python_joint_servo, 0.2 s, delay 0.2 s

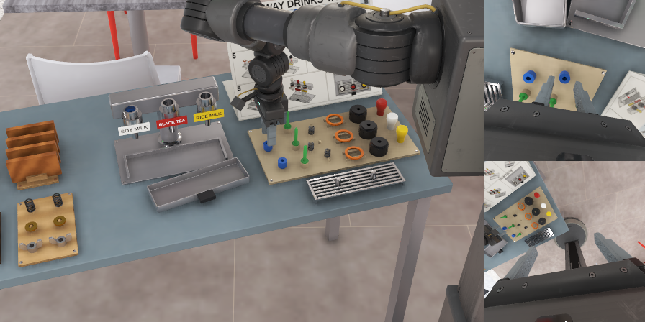R joints 145 -6 -133 103 -30 43 -158, 457 -8 447, 0 0 -100, 0 -100 0, 110. L joints 79 53 -119 94 -52 -9 54, 450 431 49, 0 0 -100, 97 25 0, 38. Torso joints 866. Base. Camera -840 465 1131, 74 2 -67, 0 -100 -3
right.servo_j([2.529, -0.112, -2.316, 1.801, -0.519, 0.758, -2.753])
right.gripper.move(0.110)
left.servo_j([1.373, 0.933, -2.082, 1.633, -0.905, -0.160, 0.934])
left.gripper.move(0.038)
torso.move(0.866)
base.move(0.000, 0.000, 0.000)

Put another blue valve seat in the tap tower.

right.servo_j([2.530, -0.111, -2.316, 1.802, -0.519, 0.757, -2.753])
left.servo_j([1.322, 0.908, -2.081, 1.578, -0.862, -0.161, 0.910])
